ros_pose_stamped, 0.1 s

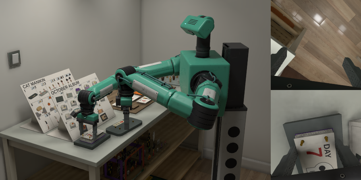R 661 128 55, 1 0 -100, 86 -51 0, 73. L 457 407 251, 0 0 -100, 0 100 0, 110. Base. Camera 453 1839 876, -2 -95 -32, -100 2 0
right_pose: {position: {x: 0.6606, y: 0.1276, z: 0.0551}, orientation: {x: 0.869, y: 0.494, z: 0.003, w: 0.000}}
right_gripper: {position: 0.0733}
left_pose: {position: {x: 0.4574, y: 0.4070, z: 0.2514}, orientation: {x: 0.000, y: -1.000, z: 0.001, w: 0.001}}
left_gripper: {position: 0.1100}
base: {forward: 0.0000, left: 0.0000, turn_left: 0.000}

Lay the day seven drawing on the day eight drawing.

right_pose: {position: {x: 0.6605, y: 0.1277, z: 0.0493}, orientation: {x: 0.869, y: 0.494, z: 0.004, w: 0.000}}
right_gripper: {position: 0.0694}
left_pose: {position: {x: 0.4574, y: 0.4071, z: 0.2514}, orientation: {x: 0.000, y: -1.000, z: 0.000, w: 0.001}}
base: {forward: 0.0001, left: 0.0000, turn_left: 0.000}
